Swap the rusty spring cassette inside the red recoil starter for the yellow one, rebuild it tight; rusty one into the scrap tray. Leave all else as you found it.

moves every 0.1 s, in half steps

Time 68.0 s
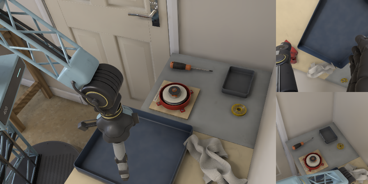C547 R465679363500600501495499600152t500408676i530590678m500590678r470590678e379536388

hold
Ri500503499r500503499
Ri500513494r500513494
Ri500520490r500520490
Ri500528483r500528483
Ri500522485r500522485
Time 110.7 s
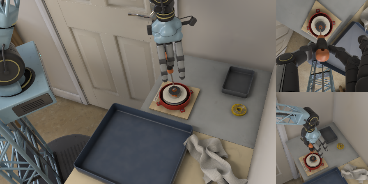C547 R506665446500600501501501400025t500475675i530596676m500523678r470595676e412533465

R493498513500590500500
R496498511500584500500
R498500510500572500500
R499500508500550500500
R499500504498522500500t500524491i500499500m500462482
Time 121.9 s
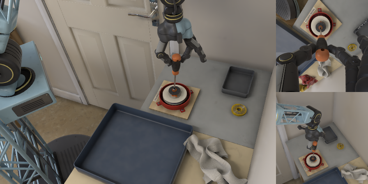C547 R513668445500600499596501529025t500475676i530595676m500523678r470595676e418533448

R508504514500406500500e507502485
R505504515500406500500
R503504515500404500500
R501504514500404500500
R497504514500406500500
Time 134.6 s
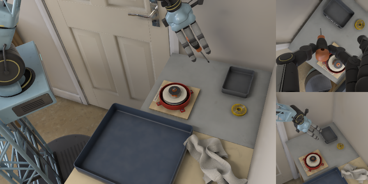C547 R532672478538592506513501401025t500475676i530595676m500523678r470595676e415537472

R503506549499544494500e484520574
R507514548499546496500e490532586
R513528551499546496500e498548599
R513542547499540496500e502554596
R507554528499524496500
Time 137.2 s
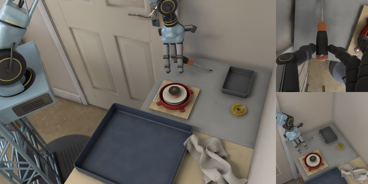C547 R519711497513599495469499405027t500474676i530595676m500524678r470594676e430559495

R487548504501500514500i500502499r500503499
R491544504497500516500i500502499
R495534505493500515500i500502499m500491497r500502499
R497526504491500515500i500502499r500502499
R500516502492500511500i500502499
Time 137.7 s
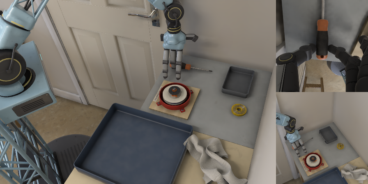C547 R516721498499600492469492405027t500474676i530597675m500524678r470597675e437568499

R500510500493500507500
hold
hold
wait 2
Rt500504499i500501499m500493498r500501499
Rt500501500i500501500m500498500r500501500
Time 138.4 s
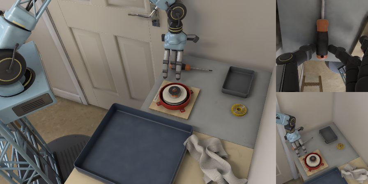C547 R516722498497599489470488405027t500474676i530599674m500525678r470598674e438571501

Rt500499500i500499500m500501500r500499500
Ri500499500r500499500
R500502500t500499500m500501500
Rt500499500
Rt500497500m500503500
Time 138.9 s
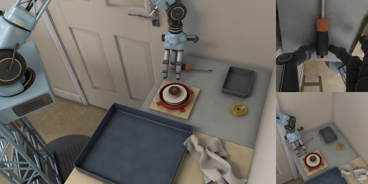C547 R516723498496599489469488406031t500472676i530598674m500526679r470598674e438571501

Rt500492499i500509496m500507499r500509496
Ri500514493m500508499r500514492
Rt500494500i500520488m500505500r500520488
Ri500516489m500502500r500517488
Rt500499500i500512491r500512491
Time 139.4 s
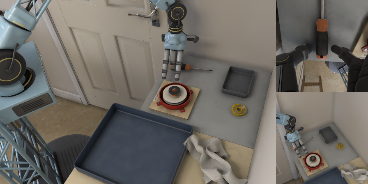C547 R516723498496599489469488406046t500464676i530619662m500534678r470619662e438571501

Ri500507494r500507494
hold
Ri500502498
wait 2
R500488500i500503497
R500474500
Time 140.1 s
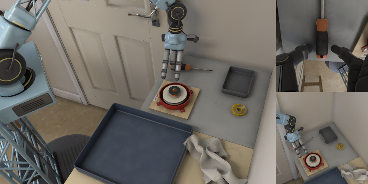C547 R516722498496599489469488406046t500464676i530622659m500534678r470624658e438571501

R500456500
R500442500i500504496
R499434496500498500500e477458479
R498436489500490500500e479456472
R497450473502472500500e485458463
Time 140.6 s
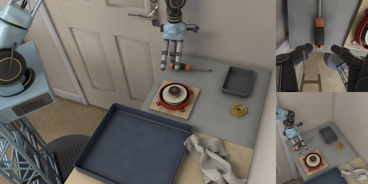C547 R516707497497599489472488405046t500464676i530622659m500534678r470624657e432561497

R495468462502460500500
R495484471502470500500
hold
R500500500
hold
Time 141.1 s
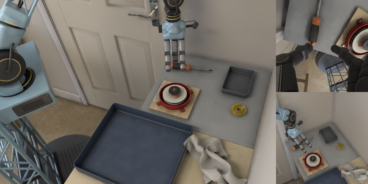C547 R515703492500599490492490401046t500464676i530622659m500534678r470624657e431556490

hold
hold
Rt500497501m500503501
Rt500483505m500516504
Rt500463505m500533504
Rt500450500m500547500
